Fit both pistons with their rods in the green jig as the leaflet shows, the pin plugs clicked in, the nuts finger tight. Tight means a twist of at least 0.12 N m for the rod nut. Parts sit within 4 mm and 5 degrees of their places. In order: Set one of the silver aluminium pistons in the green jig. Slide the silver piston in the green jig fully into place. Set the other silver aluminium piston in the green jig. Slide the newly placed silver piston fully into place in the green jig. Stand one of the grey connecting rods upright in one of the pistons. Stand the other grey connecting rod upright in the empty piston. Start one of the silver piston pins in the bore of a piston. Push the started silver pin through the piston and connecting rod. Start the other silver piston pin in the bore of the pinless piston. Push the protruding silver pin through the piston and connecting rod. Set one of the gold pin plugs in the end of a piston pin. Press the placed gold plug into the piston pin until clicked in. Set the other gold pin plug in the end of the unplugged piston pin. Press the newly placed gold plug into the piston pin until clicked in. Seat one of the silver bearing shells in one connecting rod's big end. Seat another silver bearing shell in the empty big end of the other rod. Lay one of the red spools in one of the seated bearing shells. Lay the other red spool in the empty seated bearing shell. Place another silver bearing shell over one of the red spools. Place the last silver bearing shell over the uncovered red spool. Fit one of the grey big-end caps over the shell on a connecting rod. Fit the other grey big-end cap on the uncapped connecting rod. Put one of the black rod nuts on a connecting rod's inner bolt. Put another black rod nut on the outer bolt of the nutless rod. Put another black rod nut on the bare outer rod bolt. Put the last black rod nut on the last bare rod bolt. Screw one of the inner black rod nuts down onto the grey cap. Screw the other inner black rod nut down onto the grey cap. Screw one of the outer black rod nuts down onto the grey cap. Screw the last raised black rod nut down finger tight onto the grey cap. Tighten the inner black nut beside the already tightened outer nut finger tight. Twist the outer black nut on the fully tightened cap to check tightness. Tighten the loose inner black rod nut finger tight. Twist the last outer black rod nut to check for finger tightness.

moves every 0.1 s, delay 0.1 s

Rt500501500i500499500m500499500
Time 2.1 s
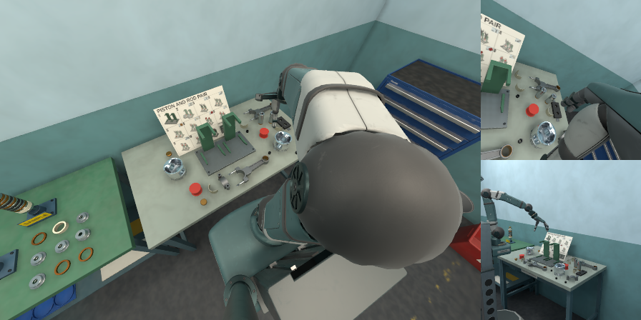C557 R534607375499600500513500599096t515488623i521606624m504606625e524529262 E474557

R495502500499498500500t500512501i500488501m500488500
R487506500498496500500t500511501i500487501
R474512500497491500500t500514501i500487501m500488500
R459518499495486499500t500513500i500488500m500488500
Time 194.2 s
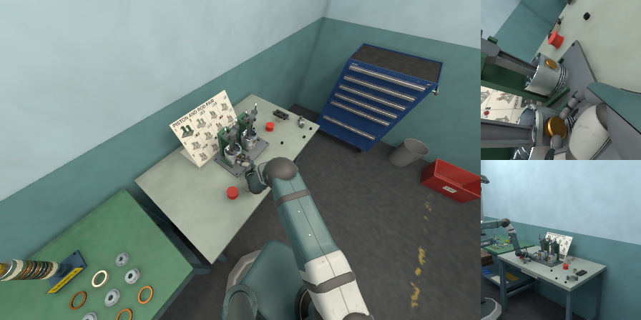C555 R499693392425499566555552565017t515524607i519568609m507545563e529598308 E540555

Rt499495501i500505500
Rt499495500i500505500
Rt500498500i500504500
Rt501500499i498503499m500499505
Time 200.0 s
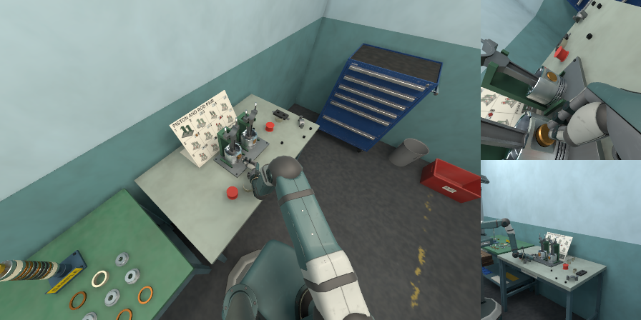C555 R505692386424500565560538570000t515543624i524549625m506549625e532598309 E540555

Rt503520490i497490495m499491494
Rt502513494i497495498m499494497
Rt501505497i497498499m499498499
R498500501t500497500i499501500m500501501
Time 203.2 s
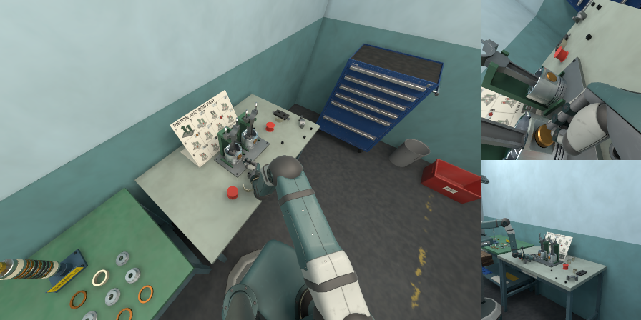C555 R507692385425501566561538570000t514541620i526549625m504551626e533598309 E540555

Rt501515495i498495498m500492496
R499500499t504531485i495486493m499484490
Rt500493503i501505501m501502501
R498500500t500491503
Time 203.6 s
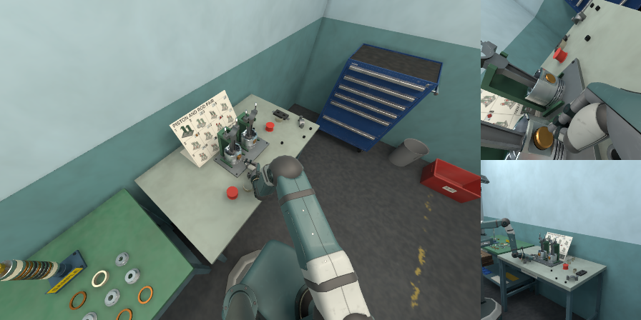C555 R507692385425501566561538570000t511545620i518547624m507551626e533598309 E540555

R498500499i509506502
Ri504503501m499501500
Rt500497501
Rt501499501i499499500m501500500
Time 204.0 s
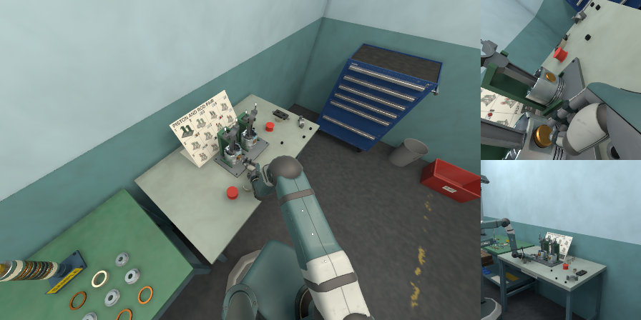C555 R506692385424500565561538570001t513537623i527553626m504552626e532598309 E540555

hold
R499500501t501499500i498496499m501498499
R496499503500499500500t503517493i496488495m499489494
R492499506t505533483i494481491m498482489
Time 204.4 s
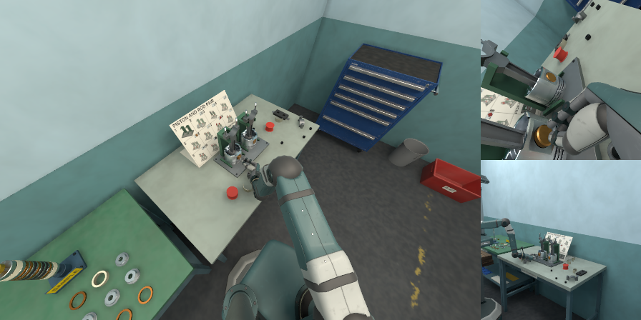C555 R505692385424501565560538570000t514539622i524548625m505549625e532598309 E540555

R491499507500499500500t506537477i493481489m499481486
R493500506500499500500t505527484i496486492m499487491
R494500505t503519489i498488494m498490494
R495500504t501512494i499492497m498494497
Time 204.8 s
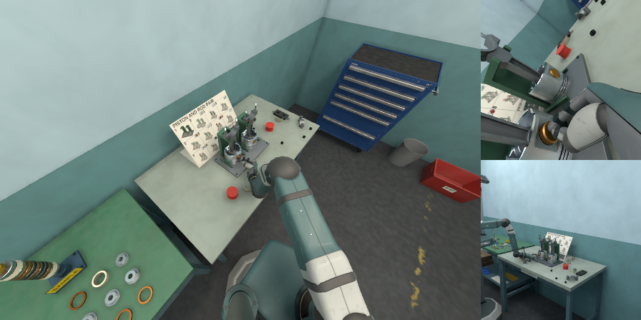C555 R502692388423500564559538571000t515545620i521549625m507546623e531599309 E540555

R495500504500499500500t500505496i502495498m497498499
R493500506t500498499i505499500m498503501
R492498507t500491502i503504502m501506504
R490497508t499492502m501506504
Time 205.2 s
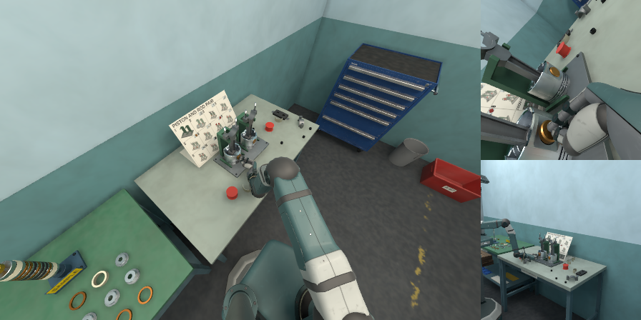C555 R501693388423501564559539571000t514541620i524547624m504546623e530600309 E540555

R488497510501499500500
R487497511m500505503
R489497510501499500500t500506498i501502501m500501500
R487497512t503523490i498494497m499493495
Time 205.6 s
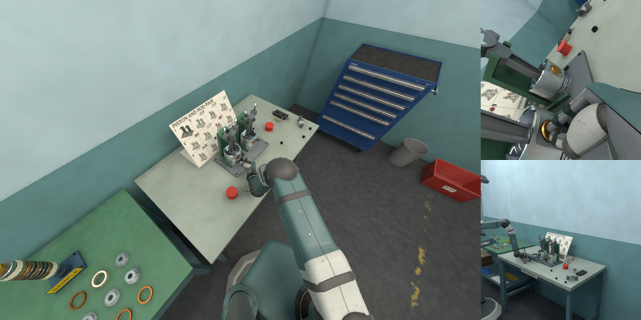C555 R500693389423501563559539571000t513537621i523545624m505547624e529601309 E540555

R485497513501498499500t506537480i496487492m498486490
R483497513t505529485i497491495m500489493
R482497512t504517491i499495497m501492495
Rt502510495i502499500m497495498
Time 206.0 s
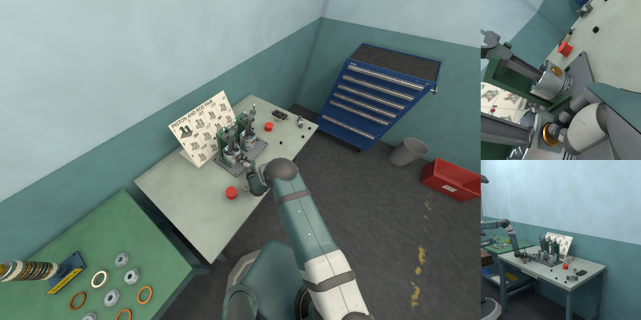C555 R499693390422500563558538572000t513544619i520544623m508547623e528601310 E540555

Rt501503498i504502502m496499501
Rt500495501i503508504m497503503
Rt500490502i505511504m500506504
R488496509501499500500i505512504
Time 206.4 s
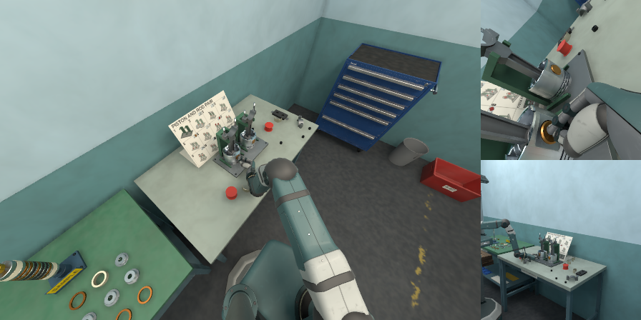C555 R499693390422501563558539571000t512541619i522542623m504548623e528601310 E540555

R494496506501500500500m500505504
R502496500501501500500t501495501
R509496493501501500500t501505498i504507502m500499501
R514497490501502500500t503523490i499494497m499490494
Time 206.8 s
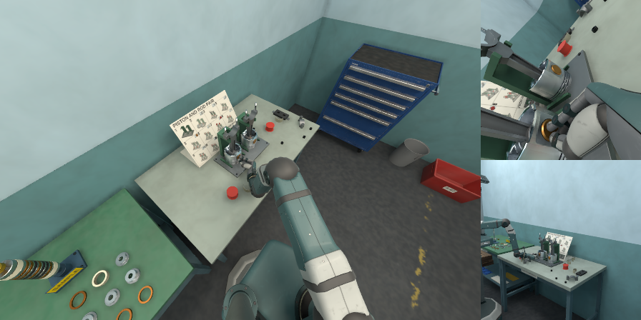C555 R502692387423501564559538571000t513535620i525548625m504551626e531599309 E540555

R516499489500502501500t506537480i495485492m499481487
R511500494t506532482i495487493m500484489
R504500498500501500500t504521489i497491495m501488493
Rt502511493i501491496m498490494
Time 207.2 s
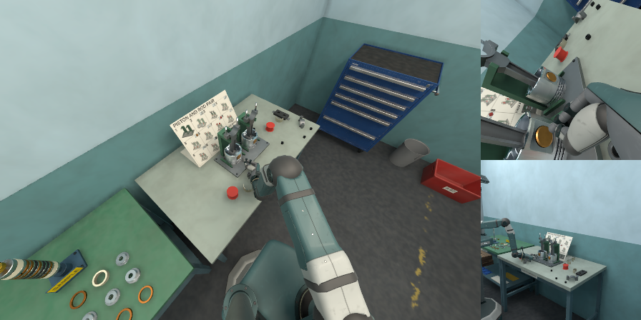C555 R506692385424500566561538570000t515548617i519549625m506546623e532598309 E540555

R500500499t500507495i504492497m498495497
R501500498t498500498i506495498m497499500
R506500495500501499500t496492502i500503501m497503503
R511499491499501496500t498490502i501506502m500505503
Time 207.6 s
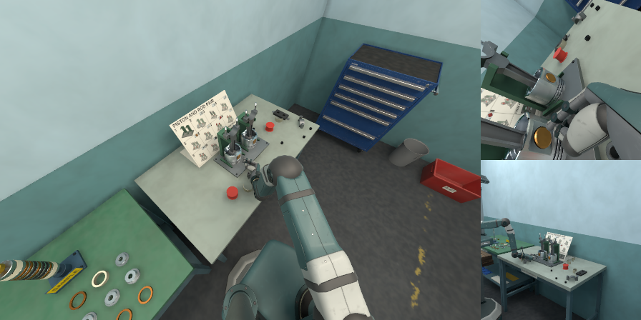C555 R507692384425501566561538570000t515547616i526548625m504546623e533598309 E540555

R510497488497498485500t498488503i501509502m501508503
R506495488495494473500t498486503i501513503m500514503
R503492489492489463500t499485504i501516502m501517501
R501491489491484458500t500489503i501513501m501513500
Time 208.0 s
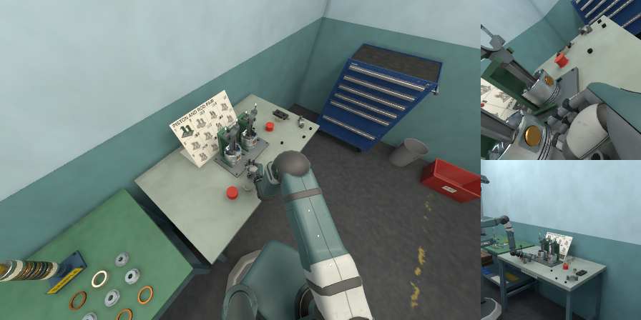C555 R510692379425530559566521572015t513531620i527562628m504560627e535587307 E540555

R499491489490479456500t500495503i499505499
R498492489489476457500t501499502i498501499
R497493490489473459500t501501502i497499499m501500500
R496494490489470461500i498499499
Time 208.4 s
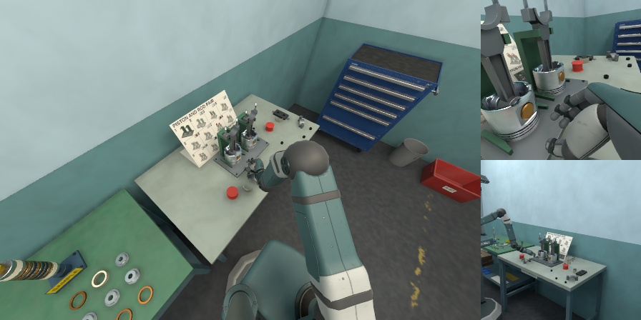C555 R511690374444578530545498589026t514526623i526567627m506567626e537570299 E540555

R496494490489467463500t501502501
R496495490488465465500m500499499
R496496490488463468500
R495497489488461470500i500500499
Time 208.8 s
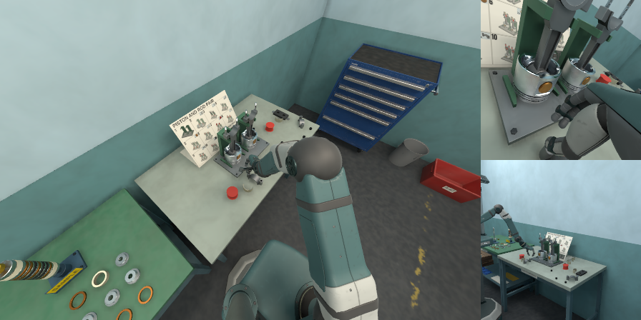C555 R511689368483599497497502600023t514527624i525566626m506566626e536563295 E540555

R495498488488460473500i499499499
R496499488487458475500t501501500
R496500487487457477500
R496500487486456480500
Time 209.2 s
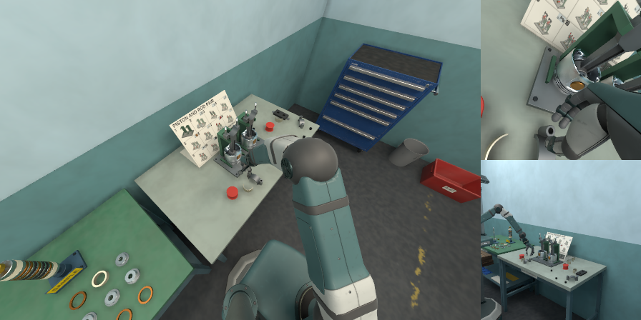C555 R511689363526595483448528580022t515528624i524565625m506565625e533564294 E540555

R496500486486456483500
R497500485486455485500
R499500485485454488500
R499500485484453490500
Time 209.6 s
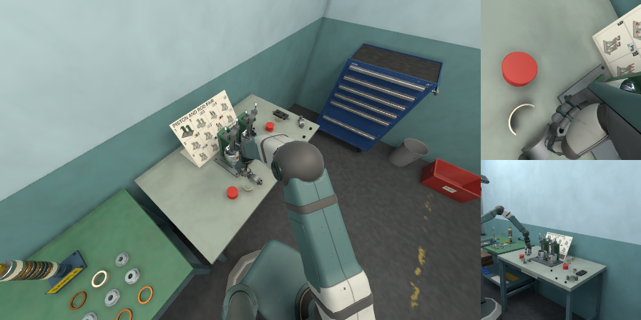C555 R511688357555583492421554528022t515528624i524565625m506565625e528568296 E540555

R500500485483454492500
R500499485482454495500
R501499485480454497500
R502499485479454500500
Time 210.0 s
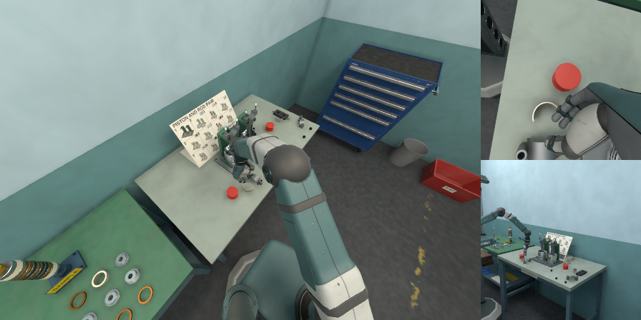C555 R511688352561579511429560462022t515528624i524565625m506565625e524573297 E540555

R503499486478455502500
R503498486477457505500
R503498486476458508500
R503499487475460510500
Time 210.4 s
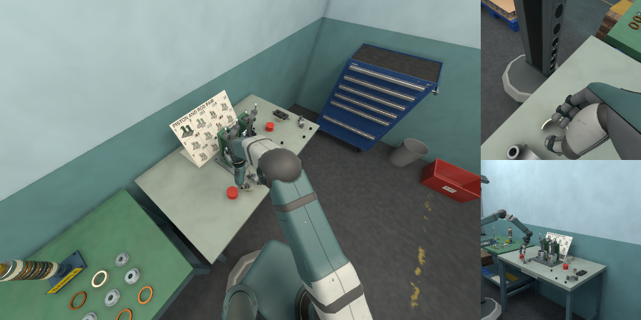C555 R512687347545587518467535413022t515528624i524565625m506565625e522578299 E540555

R503499489476465511500
R502499491479471511500
R501499494484479509500
R501500496489487506500
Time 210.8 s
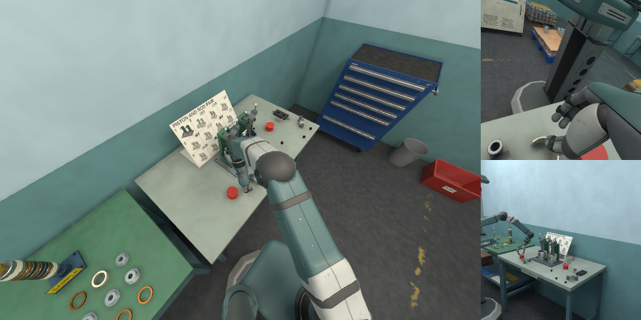C555 R512687342526596506505505400022t515528624i524565625m506565625e522584301 E540555

R500500498494494503500
R500500499498498501500
hold
hold
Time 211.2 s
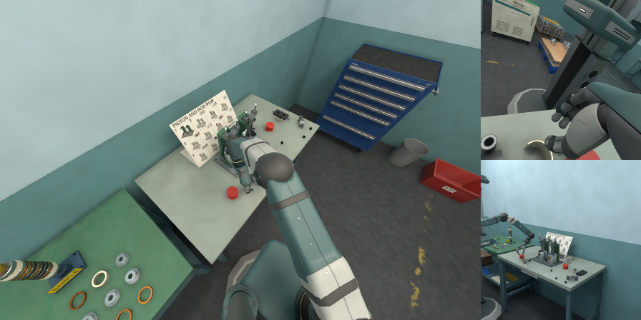C555 R512687342523597502510500401022t515528624i524565625m506565625e522585302 E540555

hold
hold
hold
R500500501
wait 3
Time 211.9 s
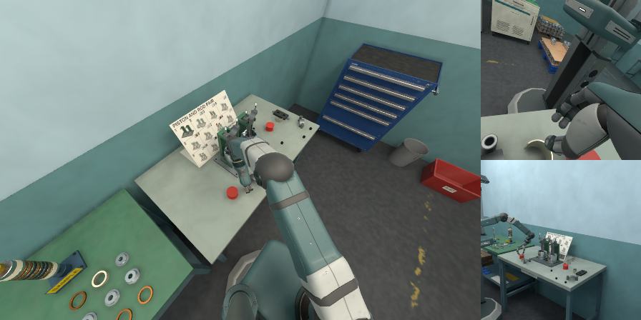C555 R512687342523597502510500401022t515528624i524565625m506565625e522586302 E540555

R501507499
R500516499
R500524500
R500527500
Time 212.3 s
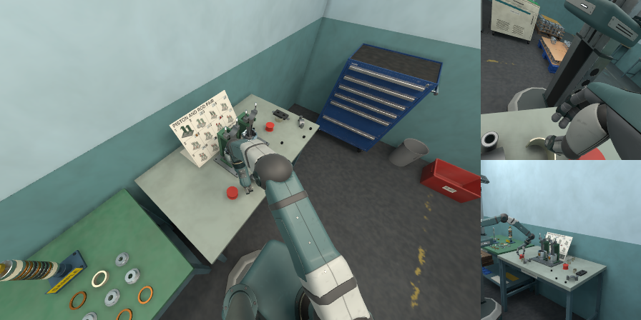C555 R512693342523597502510500401022t515528624i524565625m506565625e521590303 E540555

R500524500
R500519499
R500511500
hold
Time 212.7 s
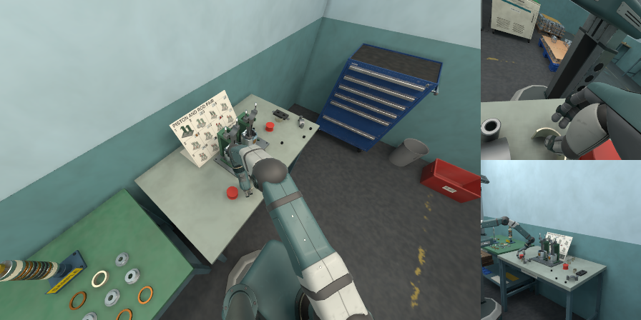C555 R512701342523597502510500401022t515528624i524565625m506565625e521596304 E540555

hold
Rt500504500i500495500m500495500
hold
Ri500495500m500495500
Rt500503500i500495500m500495500
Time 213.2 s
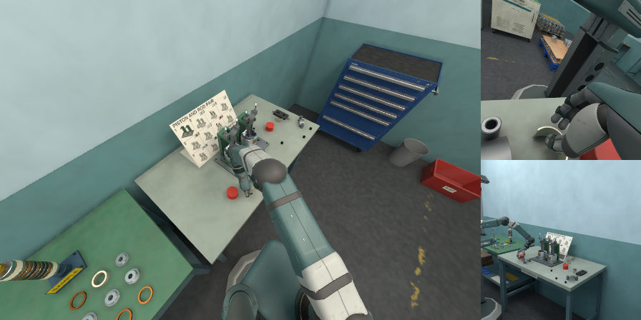C555 R512701342523597502510500401015t515531624i524561625m506561625e521596304 E540555

Rt500503500i500495500m500495500
Ri500495500m500495500
Rt500503501i500494500m500495500
Rt500503501i500494500m500495500
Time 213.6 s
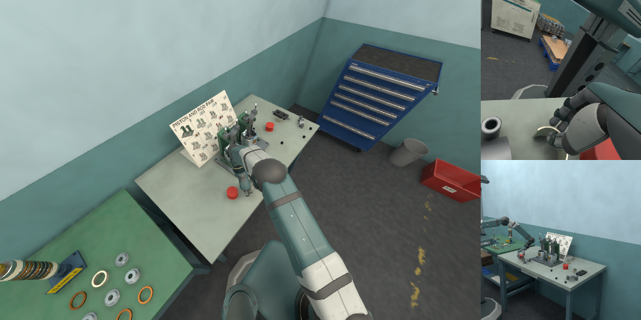C555 R512701342523597502510500401006t515534624i524556626m506556626e521596304 E540555

Rt500504500m500495500
Rt500506500
Rt500506500
Rt500505499i499497499m500498499
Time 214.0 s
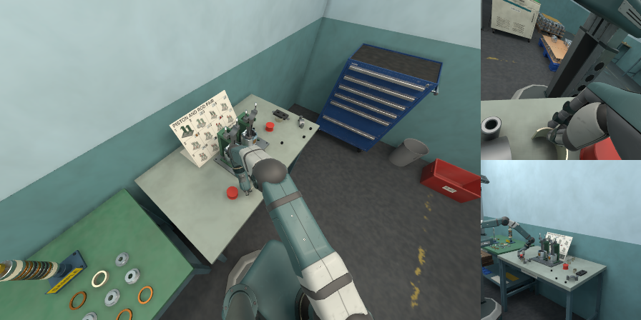C555 R512701342523597502510500401000t515538625i524551626m506551626e521596304 E540555

Rt500508496i499494498m500496497
Rt501512495i498492497m500494496
hold
R500498500t501513496
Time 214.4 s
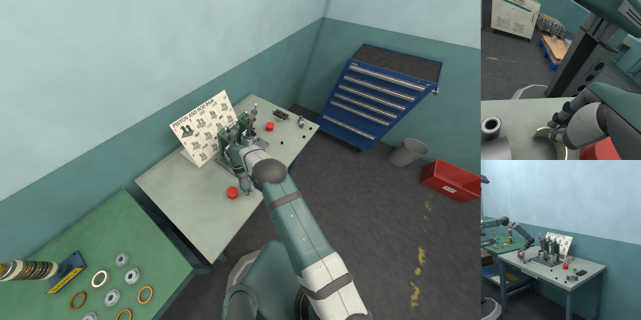C555 R512701342523597502510500401000t515539624i524550625m507550625e521596304 E540555

R500491500
R500482500501501499500
R499469500504505497500
R498460501507510494500
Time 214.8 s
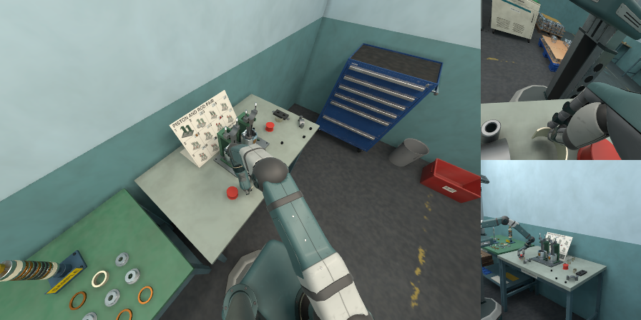C555 R512696342524597503509501400000t515539625i524550625m507550625e521590303 E540555

R497461502514520489500
R495467504520531485500
R494472505523538484500
R495473506523541485500
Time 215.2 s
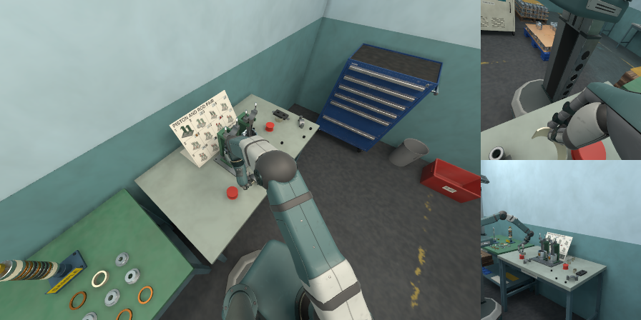C555 R511681344542590513478524405000t515539625i524550625m507550625e522576298 E540555

R496473507522543488500
R496473508521545490500
R496473509520546492500
R497473509518546494500
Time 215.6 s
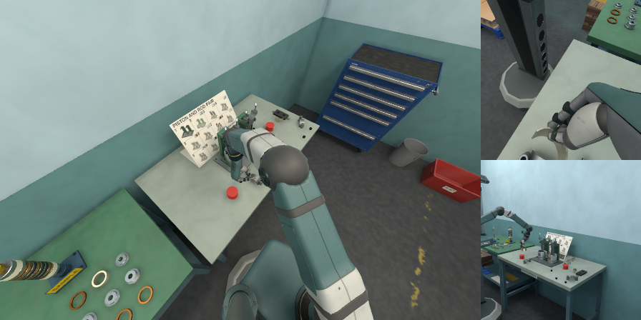C555 R509670346563577506437555445000t515539625i524550625m507550625e524566293 E540555

R498473509517547496500t502513496
R499473509517548499500
R499473509516548501500
R499472509515548503500
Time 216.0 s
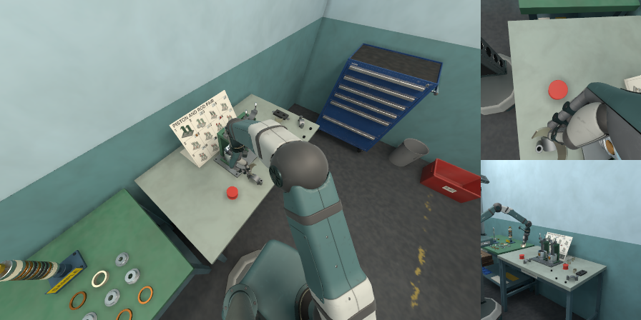C555 R508659349562576481424564509000t515539625i524550626m507551625e529557287 E540555

R500472508514548505500
R501472508513549507500
R502472507512548509500
R502473506511548511500
